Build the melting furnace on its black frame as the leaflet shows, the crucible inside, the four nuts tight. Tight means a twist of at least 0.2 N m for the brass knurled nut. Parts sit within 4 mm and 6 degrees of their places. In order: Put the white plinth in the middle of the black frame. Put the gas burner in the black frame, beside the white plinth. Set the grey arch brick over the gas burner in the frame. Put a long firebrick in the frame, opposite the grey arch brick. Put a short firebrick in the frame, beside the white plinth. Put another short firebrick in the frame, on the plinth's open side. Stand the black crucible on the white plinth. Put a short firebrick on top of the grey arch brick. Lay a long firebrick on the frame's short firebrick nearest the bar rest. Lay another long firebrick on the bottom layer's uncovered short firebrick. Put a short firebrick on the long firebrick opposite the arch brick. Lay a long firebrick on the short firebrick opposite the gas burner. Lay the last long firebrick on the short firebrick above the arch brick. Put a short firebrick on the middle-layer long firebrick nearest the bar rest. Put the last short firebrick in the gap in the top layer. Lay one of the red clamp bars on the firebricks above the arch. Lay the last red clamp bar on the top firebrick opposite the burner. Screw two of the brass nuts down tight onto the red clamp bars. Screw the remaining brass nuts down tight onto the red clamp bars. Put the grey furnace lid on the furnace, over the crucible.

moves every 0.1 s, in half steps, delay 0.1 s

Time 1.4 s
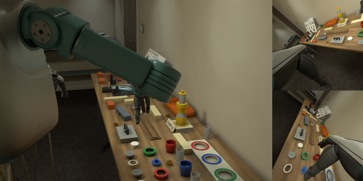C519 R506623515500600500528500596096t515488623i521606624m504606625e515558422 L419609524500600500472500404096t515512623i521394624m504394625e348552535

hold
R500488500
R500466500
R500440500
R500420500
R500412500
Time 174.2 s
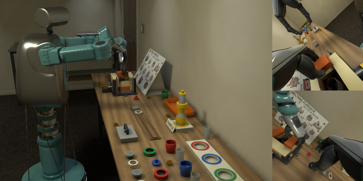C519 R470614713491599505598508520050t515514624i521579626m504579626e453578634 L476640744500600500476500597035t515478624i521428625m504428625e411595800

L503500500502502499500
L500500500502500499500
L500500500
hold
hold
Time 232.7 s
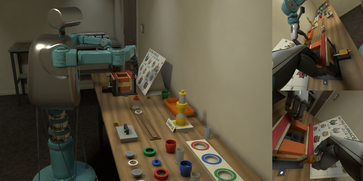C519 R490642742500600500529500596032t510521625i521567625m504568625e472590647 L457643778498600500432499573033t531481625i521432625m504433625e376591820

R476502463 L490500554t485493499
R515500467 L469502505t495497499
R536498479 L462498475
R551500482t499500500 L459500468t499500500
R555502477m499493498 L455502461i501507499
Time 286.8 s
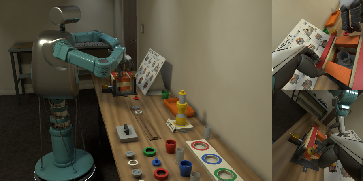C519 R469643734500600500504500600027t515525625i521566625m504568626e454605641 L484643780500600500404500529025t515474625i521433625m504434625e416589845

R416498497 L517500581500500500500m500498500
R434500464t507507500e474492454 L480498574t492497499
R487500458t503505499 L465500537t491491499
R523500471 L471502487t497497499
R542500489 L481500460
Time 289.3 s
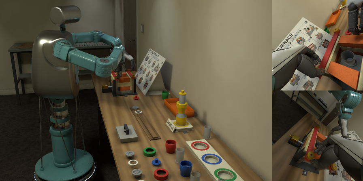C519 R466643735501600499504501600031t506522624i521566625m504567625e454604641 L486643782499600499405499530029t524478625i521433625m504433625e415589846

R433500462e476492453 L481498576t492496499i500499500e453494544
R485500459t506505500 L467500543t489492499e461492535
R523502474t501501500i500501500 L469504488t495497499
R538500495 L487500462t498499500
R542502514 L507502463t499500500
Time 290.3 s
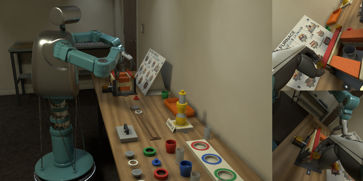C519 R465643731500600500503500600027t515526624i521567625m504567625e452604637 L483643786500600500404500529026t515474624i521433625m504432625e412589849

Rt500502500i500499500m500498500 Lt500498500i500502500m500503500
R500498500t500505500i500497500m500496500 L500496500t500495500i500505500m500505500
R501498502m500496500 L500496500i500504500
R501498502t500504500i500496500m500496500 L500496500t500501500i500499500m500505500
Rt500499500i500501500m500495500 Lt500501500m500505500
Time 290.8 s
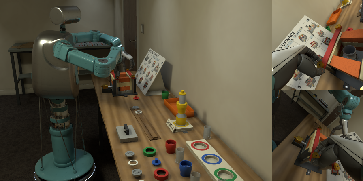C519 R465643731500600500503500600022t516528625i521566625m504564625e453604638 L483643786500600500404500529022t515472625i521434626m504437625e412589849

Rt500502499i500501500m501500500 Lt500498500i500503500m500500499
R500498500502502499500t500512497i500494499m500498499 Lt501488497i500509498m500502498
R500500500502504499500t501521494i499488497m500496498 L500500500500504500500t501482495i499513496m500504497
R500500500500506500500t501514496i500492498m500497498 L499500498500506500500t501486496i499510497m500504499
R501498502500510500500t501515495i499492497m500495498 L500500500500510500500t501485496i499511497
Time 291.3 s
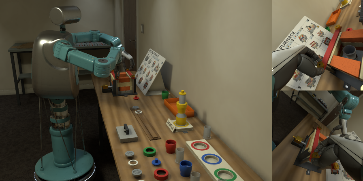C519 R465643731500600500506500600019t515530624i521565625m504563625e452604637 L483643786500600500405500531019t515470624i521435625m504438624e412589849

R501498502500514500500t502518495i499490497 L500500500500514500500t502483494i500513496m501505498
R501498502500520500500t502521493i499489496m500494497 L499500498500520500500t502480493i500515495
R501498502500526500500t503523492i499487496m501493497 L499500498500526500500t502477492i499517494m501506497
R501498502500530500500t504526491i499485495m501492497 L500500497500530500500t501475491i499518494
R501498502502530499500t505527490 L500500497500530500500t501474490i499519493m500507497
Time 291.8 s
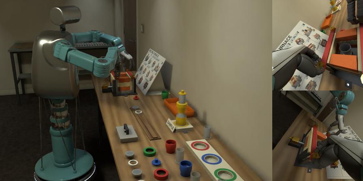C519 R464643732500600500524500597019t513530624i521564625m504563625e452604637 L483643786500600500413500549018t517470624i521435625m504439624e411589850

R503498500502530499500 L499500498498530501500t500474490
R503498500500532500500t508527490 L499500498498530501500m500506498
R503498500500532500500 L500498497500530500500e502498496
R501498502500530500500 L499498496500532500500
R500498500500530500500 L498500497500532500500t496475490
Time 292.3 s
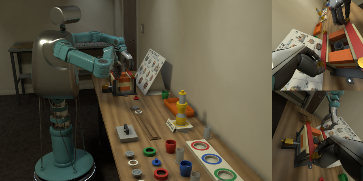C519 R465643731500600500549500587018t511530624i521564625m504562625e452605638 L483643786500600500429500570016t519469624i522435625m503440624e412589849

R500498500500530500500t510527490i499485495 L498500497500530500500
R501498502500530500500 L498500497500530500500
R501498502500530500500t512527490 L498500497500532500500
R501498502500532500500 L498500497500532500500
R498498501500532500500 L498500497501532502500t494475490i498519493
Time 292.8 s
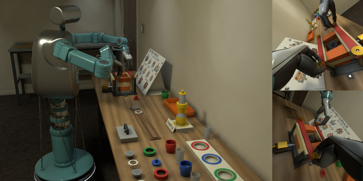C519 R465643731500600500571500571018t510530624i522563625m504561625e453607641 L483643786501600500450500586016t520469624i522435625m503440624e413592847

R498498501500530500500e512502523 L498500497501532502500
R500500503500528500500t514528489 L498500497500530500500
R500498503500520500500 L498500497500520500500
Lt492475490
Rt516528489
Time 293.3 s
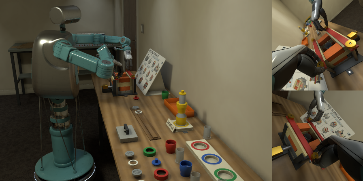C519 R465643731500600500583500556017t510530624i522563625m505561625e455608645 L483643786501600500467500594016t517470624i521435625m503441624e416594845

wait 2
Rt509515496i499492498m500497499 Lt498487496i500510497m501502499
Rt499500500i500499500m500499500 Lt501500500i500501500m500500501
Rt500499500i500501500m500501500 Lt500501500i500499500m500499500
Rt501499500i500502500m500502500 Lt500501500i500498500m500498500
Rt502499500i500503500m500503500 Lt500501500i500498500m500497500
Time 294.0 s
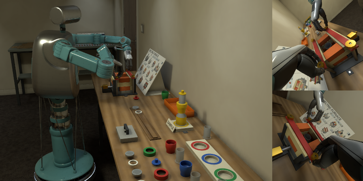C519 R465643732500600500583500556021t508527624i522564625m504562625e455608646 L483643785501600500467500594021t516472624i521433626m503440624e416594844

R499500498t502498500i500503500m500503500 Lt500502500i500497500m500497500
Rt504495500i500505500m500506500 Lt500504500i500497500m500492500
Rt506496500i499504500 Lm501491500
Rt505498500i499502500
Lt500501500m501498501
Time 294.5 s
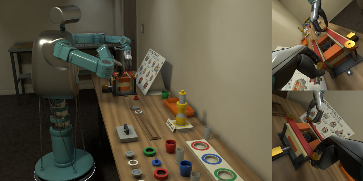C519 R465643732500600500583500556032t514523624i522570625m504569625e455608646 L483643785500600500468500595031t516476624i521430626m504430625e416594844

R500500500500480500500 L501500502500482500500
R500500500500448500500 L501500502500448500500e479478525
R500500500500424500500 L498498501500424500500
R500500500500418500500 L497498500500418500500t500499500
R500500500500418500500 L500498500498416501500
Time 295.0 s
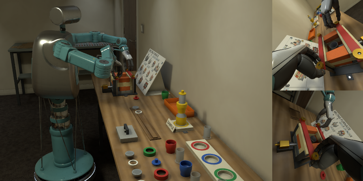C519 R465643732500600500549500587032t515523624i521569625m504569625e452605638 L483643785500600501429499570031t516477624i521430626m504430625e412589849

R502500499500416500500m500501500 L500500500498414501500
R502500499502430499500 L503500500499430498500
R500498500502462499500e502492503 L503498500499462498500
R498500501
R498500501500498500500 L501500502500498500500
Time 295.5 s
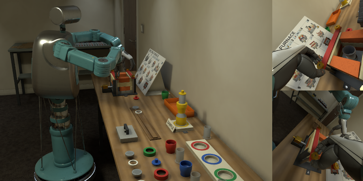C519 R465643732500600500504500600032t515523624i521569625m504570625e452602637 L483643785500600500404500530031t516476624i521430626m504430625e412587849

hold
hold
hold
R497502500t500502500i500499500m500498500 L497498500t499498500i500503500m500503500
R497502500497500500500t500505500i500496500m500496500 Lt499495500i500506500m500505500
Rm500496500 Lm500505500
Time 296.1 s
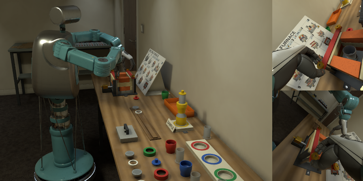C519 R465643732500600500504500600031t515524624i521569625m504569625e452603637 L483643785500600500404500530028t515475624i521431626m504432626e412587849

Rt500504500i500496500m500496500 Lt500496500i500506500m500505500
Rt500504500i500496500m500496500 Lt500499500i500501500m500505500
Rt500499500i500501500m500496500 Lt500501500m500505500
R500500500500502500500m500496500 L498502501500502500500t500499500i500504499m500501500
R500500500500506500500t501505499i500496499m500499500 L498502501500506500500t501488497i499511497m500503498
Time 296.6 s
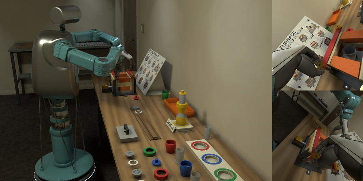C519 R464643732500600499504501600023t515527624i521566625m504564625e453603638 L483643785500600500405500530022t515473625i521434626m504438626e412587849

R500500500500510500500t502516496i499490497m500497498 L498500501500510500500t502479494i499516495m500506497
R500500500500514500500t502517496i499489498m500496498 L500500500500514500500t503472490i499521493m500509496
R500500500500520500500t502518495i499489497m500494498 L500500500500518500500t502474490
R500500500502524499500t502518495i499488497m500494498 L500500500500524500500t502474490m501509496
R500500500502526499500 L500500500500526500500t501474490i498521492
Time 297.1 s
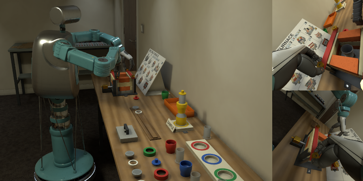C519 R464643732500600499516501599020t514529624i521564625m504563625e452603637 L483643786500600500409500541017t517470624i522436626m504439625e411587849

R500500500500526500500t504519494 L499500498500528500500t500474490
R503500500500528500500t505520494m500494497 L498500497500528500500
R503500500500528500500t505521493i499488496m500493497 L498500497500528500500
R502498499500528500500t506524492i499487495m500493497 L498500497498528501500
R502498499500526500500t506526490i499485494m501492497 L496500495500528503500t498475490m500506497e505500496
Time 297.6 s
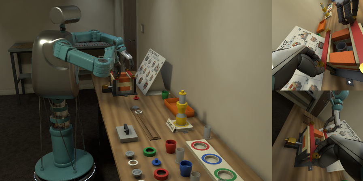C519 R464643732500600500540500592019t512529624i521563625m504563625e452604637 L483643786501600500421501562017t518469624i521435626m504440625e411588850

R503498498499528498500 L495500494501528502500
R503498498499528498500t508526491i499486495e506498508 L495500494500530500500
R504498499500528500500 L495500494500530500500
R503498498502528499500 L495500494500530500500
R505498496500528497500t511526490 L494500492501530502500t494475490i500524491m501504498
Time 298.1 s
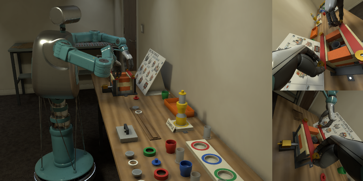C519 R464643732499600500560500580018t510530624i522561625m505564625e453605640 L483643786501600500438501579016t520469624i520434626m503442624e412590848

R505498496499528498500 L494500492500528503500
L494500492500520503500
R505498496500508500500t513526490m499490496 Lt491476490m501502499
hold
Rt515526490
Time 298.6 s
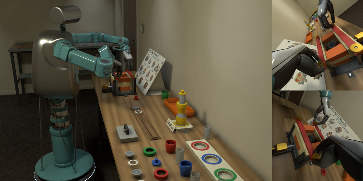C519 R464643732500600500571500571018t509530623i522561625m504564625e454606642 L484643786500600500451500587015t520469624i521434626m503443624e414591847

hold
Rt508514497i499493498m501495498 Lt495488496i500513496m501501499
Rt499500500i500499500m501500500 Lt500500501i500501500m501500500
Rt499499500i500501500m500501500 Lt500501500i500499500m500499500
Rt499499500i500502500m500502500 Lt500501500i499498500m500498500
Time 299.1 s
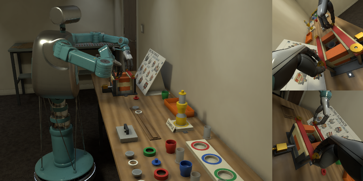C519 R464643732500600500571500570021t509528624i522562625m504565625e454606642 L484643786501600500451500587017t521470624i522433626m503442624e414591847

R502500496t500499500i500502500m500502500 Lt499501499i500498499m500498499
Rt500498500i500502500m500503500 Lt500502500i500497500m500498500
Rt502496500i499505500m500504500 L496500498t497505500i500496500m500491500
Rt504496500i499506500 L497500500500500500500t496506500i500498500m501490501
Rt505498500i499504500 Lt496503500m501490501
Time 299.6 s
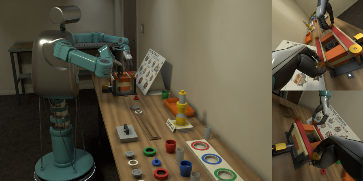C519 R465643732500600500572500570028t510525624i522567625m504569625e454606642 L483643785500600500452500588027t519475624i521429626m503435624e414591847

Ri499501500 Lt497501500i500501499m501497501
R500500500500486500500 L500500500500484500500t498499500
R500500500500458500500t501500500 L500500500500458500500m500502500
R500500500500438500500 L500500500500438500500
R500500500500430500500 L500498500500430500500m500501500e491468509
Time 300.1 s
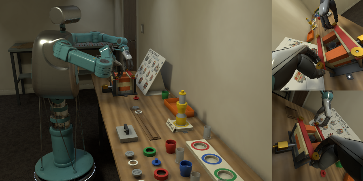C519 R464643732500600500557500582031t514524624i521570625m504570625e452604638 L483643785500600500435500576031t515476624i521430625m504430625e412589849

R500500500500430500500 L500500500500430500500
R502500499500430500500 L500500500500430500500
R500500500500444500500 L502498499500444500500
R498498501500472500500 L503498500500470500500
L501500502
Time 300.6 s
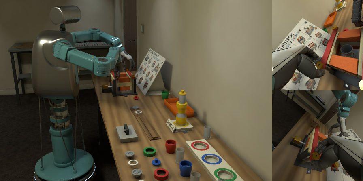C519 R465643732500600500504500600032t514524624i521570625m504570625e453602637 L483643785500600500405500531031t515476624i521430625m504430625e413585848

R500500500
hold
hold
R500500500500498500500t501504500i500496500m500495500 Lt500496500i500504500m500505500
R502500499 L501500502497500500500
Ri500496500m500495500 Lt500496500i500504500m500505500
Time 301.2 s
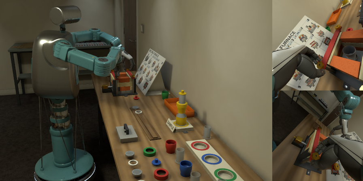C519 R464643732500600500503500600028t515525624i521568625m504568625e453602638 L483643785500600500404500529027t515475624i521432625m504432625e412585849

Rt500503500i500496500m500495500 Lt500496500i500504500m500505500
Rt500503500i500501500m500495500 Li500499500m500505500
Rt500498500i500501500m500495500 L500500500500502500500t500501500m500505500
R500502500500504500500t500504499i500496499m500499499 L500500500500504500500t500499500i500502500m500501500
R500502500500506500500t501514496i500489497m500496497 L500500500500506500500t500489497i499509498m501503498
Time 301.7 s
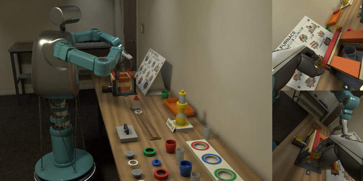C519 R465643732500600500503500600023t515527624i521567625m504562626e453602638 L483643786500600499405500530022t515473624i521432625m504438626e412585849

R500500500500510500500t501515496i500489497m500496497 L500500500500510500500t501480494i499514496m501505497
R500500500500514500500t502516496i499489497m500494498 L500500500500514500500t501483495i499511497
R500500500500520500500t502517495i499488497 L500500500500518500500t501482494i500512496m500506497
R500500500500524500500t503518495m501494498 L500500500500524500500m500506498
R500500500500526500500t503520494i499487496m501493498e499494496 L502500499500526500500t500479493i500514496
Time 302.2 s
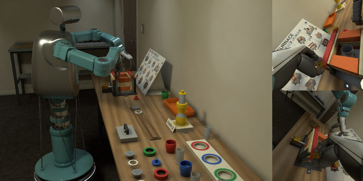C519 R465643732500600500516500599019t514529624i521564625m504562625e452603637 L483643786500600499409500541018t517470624i521435625m504439625e411586849

R500500500500526500500t504518495i499488496m501494498 L500500497500528500500t500477492i499515495m501507497
R500500500502526499500t505520494i499487496m500493498 L500500497500528500500t499475490i499517494e500496500
R500500500502528499500t507522493i499486495m500492497 L500500497500528500500
R502500499500528500500t508525491i499485494m500491496 L499500496500528500500
R500500500500528500500t509526490i499484494 L496500495500528500500t498475491
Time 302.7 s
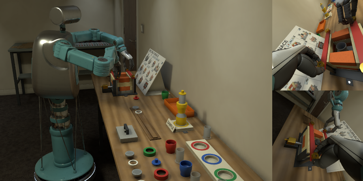C519 R465643732500600500539500592018t511529624i522563625m504561625e452603637 L483643786500600500422500562016t518470624i521435625m504441624e411586849

R500500500500528500500 L495500494500528500500
R500498500500528500500t512526491 L495500494500528500500
R500498500500528500500 L495500494498528501500
R500498500500528500500 L495500494498530501500
R502500499500528500500t514527490i497485494 L494500492500530500500t496476491i499520494m500503499
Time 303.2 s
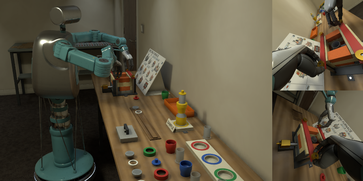C519 R465643732500600500560500580018t510529624i523562625m504561625e453604639 L484643786500600499438501579016t519469624i521433625m504442624e412589849

R502500499500526500500 L494498492500528500500
R502498499500516500500 L493498490501520502500
R503498498499508498500 Lt493477491i501522492
Rt514527490
L494500492
